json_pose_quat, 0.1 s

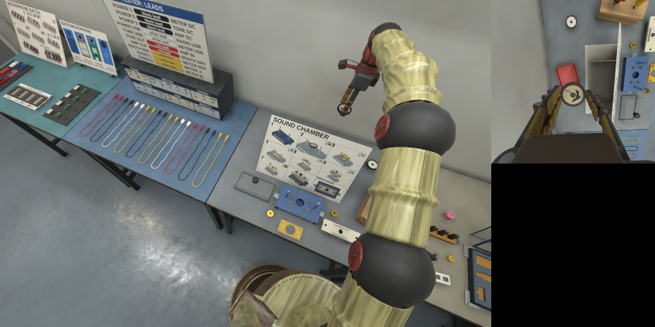R 768 292 322, 0 0 -100, -97 -23 0, 54. Base. Camera 33 235 986, 37 29 -88, 61 -79 0
{"arm": {"position": [0.768, 0.292, 0.322], "rotation": [0.000, 0.784, -0.621, -0.002], "gripper": 0.054}, "base": [0.000, 0.000, 0.000]}

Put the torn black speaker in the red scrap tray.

{"arm": {"position": [0.786, 0.297, 0.281], "rotation": [-0.004, 0.784, -0.621, 0.001], "gripper": 0.046}}
